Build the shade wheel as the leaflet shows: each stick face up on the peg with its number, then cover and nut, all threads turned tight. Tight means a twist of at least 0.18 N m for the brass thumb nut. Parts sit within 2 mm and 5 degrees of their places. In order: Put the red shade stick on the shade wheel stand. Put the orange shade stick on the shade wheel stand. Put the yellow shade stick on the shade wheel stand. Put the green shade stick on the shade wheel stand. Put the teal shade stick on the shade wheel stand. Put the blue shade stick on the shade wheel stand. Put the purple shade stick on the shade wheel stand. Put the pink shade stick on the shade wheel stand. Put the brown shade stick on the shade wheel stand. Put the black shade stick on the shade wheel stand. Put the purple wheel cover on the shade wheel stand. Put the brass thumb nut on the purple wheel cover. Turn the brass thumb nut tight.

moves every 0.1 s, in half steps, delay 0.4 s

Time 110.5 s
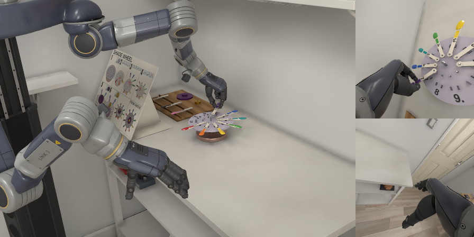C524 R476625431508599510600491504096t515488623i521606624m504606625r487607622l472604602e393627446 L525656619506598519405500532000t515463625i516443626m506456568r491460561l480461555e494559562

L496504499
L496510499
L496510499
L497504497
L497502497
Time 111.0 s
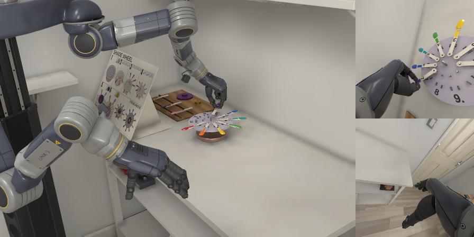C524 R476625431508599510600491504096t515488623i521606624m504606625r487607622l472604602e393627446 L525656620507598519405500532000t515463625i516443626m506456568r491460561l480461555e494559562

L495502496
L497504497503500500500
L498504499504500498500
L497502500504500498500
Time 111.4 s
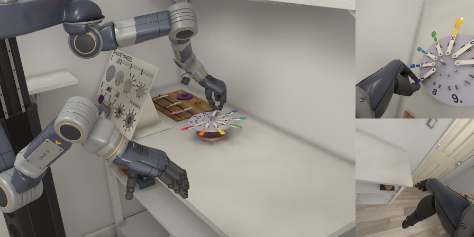C524 R476625431508599510600491504096t515488623i521606624m504606625r487607622l472604602e393627446 L525658619507598519405500532000t515463625i516443626m506456568r491460561l480461555e494561562

hold
hold
Lt501495498i501505498
L497496500t500498500i500502500
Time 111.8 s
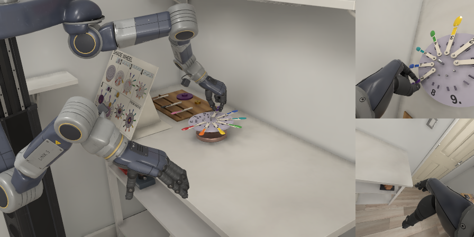C524 R476625431508599510600491504096t515488623i521606624m504606625r487607622l472604602e393627446 L525659619507598521405500532000t515463625i516443626m506456568r491460561l480461555e495561562

Lt500501500i500499500
L497494500t500502500i500498500
Lt500503500i500497500
L498494499t500504500i499496500
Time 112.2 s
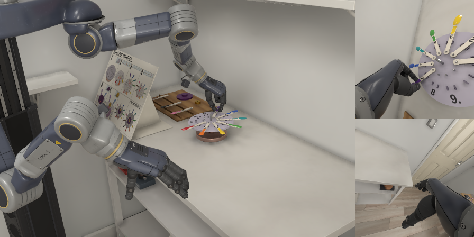C524 R476625431508599510600491504096t515488623i521606624m504606625r487607622l472604602e393627446 L524659619507597522405500532000t515463625i516443626m506456568r491460561l480461555e495561561

L498488499m500500502r500500502l500500502
L497482500i500498499l499500503
L497480500500504500500m500500502
L496478502500512500500i500500499m500500502r500500502l500500502
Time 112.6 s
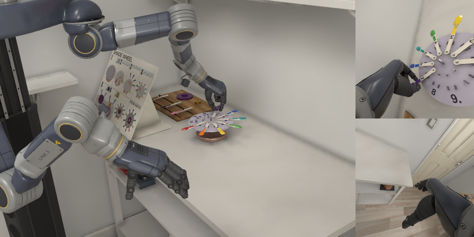C524 R476625431508599510600491504096t515488623i521606624m504606625r487607622l472604602e393627446 L524659619507597522405500532002t515466625i516441626m506456568r491460561l480461555e495561561

L492482503500520503500t501500500m500500502
L492488503502528507500m500500502r500500502l500500501
L490490505503532505500m500500502r499500502
L490492505503534505500l500500501
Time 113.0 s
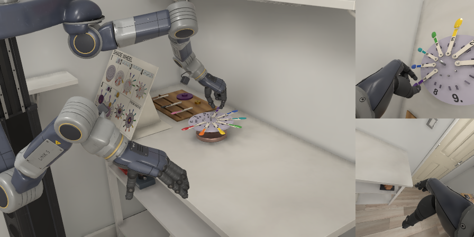C524 R476625431508599510600491504096t515488623i521606624m504606625r487607622l472604602e393627446 L524655619508597522406500534006t515469625i516438625m506456570r491460563l478461558e494559561

L490492505503536505500m500500502
L489492504503536505500
L488492505503534505500
L489492507505534504500
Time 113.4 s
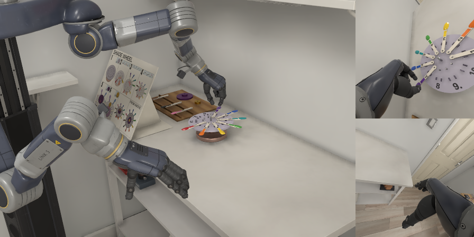C524 R476625431508599510600491504096t515488623i521606624m504606625r487607622l472604602e393627446 L523653620509597522414496551006t515469625i515438625m507456573r490460565l478461559e494559564

L489494507505536504500
L486494507505536504500
L485494505505534504500
L485494505506534502500
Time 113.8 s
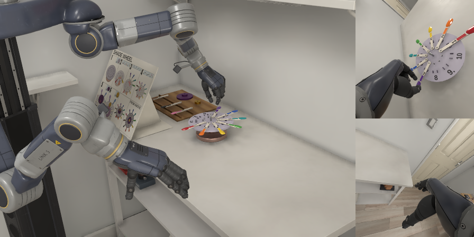C524 R476625431508599510600491504096t515488623i521606624m504606625r487607622l472604602e393627446 L521651621511597522434490574006t515469625i515438625m507456574r490460566l478461560e494562568

L484494507504536501500
L484496507504536501500
L482496506504534501500
L481496507504534501500
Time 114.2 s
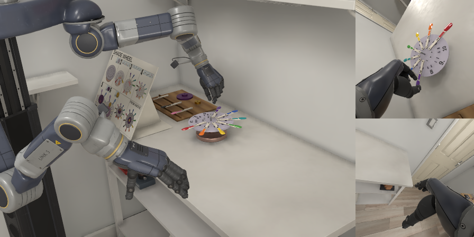C524 R476625431508599510600491504096t515488623i521606624m504606625r487607622l472604602e393627446 L519650623514597522457486589006t515469625i515438625m507456574r490460566l478461560e494564571

L479496509504536501500
L479496509504536501500
L478498507506534500500
L477500509504534498500
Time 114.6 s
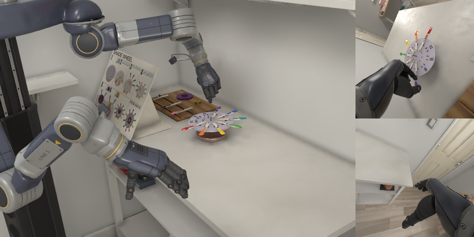C524 R476625431508599510600491504096t515488623i521606624m504606625r487607622l472604602e393627446 L516650624519596521483482597006t515469625i515438625m507456574r490460566l478461560e494566573

L474498509503536500500
L472498511503536500500
L472500511503536500500
L474500512503536500500
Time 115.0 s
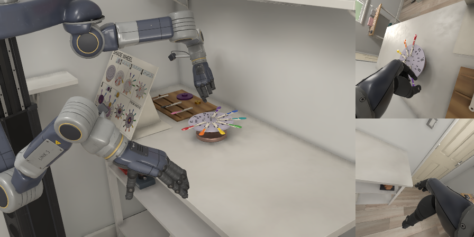C524 R476625431508599510600491504096t515488623i521606624m504606625r487607622l472604602e393627446 L512649626524595519507479597006t515469625i515438625m507456574r490460566l478461560e494567574

L473502514501534498500
L471502512501534498500
L473502514503536500500
L473504514502536501500
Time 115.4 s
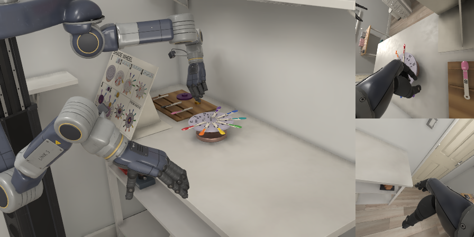C524 R476625431508599510600491504096t515488623i521606624m504606625r487607622l472604602e393627446 L507649628529595514533477591006t515469625i515438625m507456574r490460566l478461560e493569575

L473506514500536500500
L476506516500536500500
L479504516500534500500
L481506516500534500500
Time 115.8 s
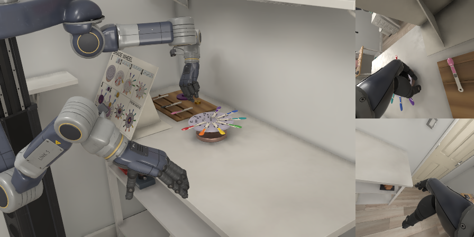C524 R476625431508599510600491504096t515488623i521606624m504606625r487607622l472604602e393627446 L502650631533594507557475578006t515469625i515438625m507456574r490460566l478461560e493572576

L484508515499536502500
L486506514497536503500
L488506514499534502500
L488506514499536502500
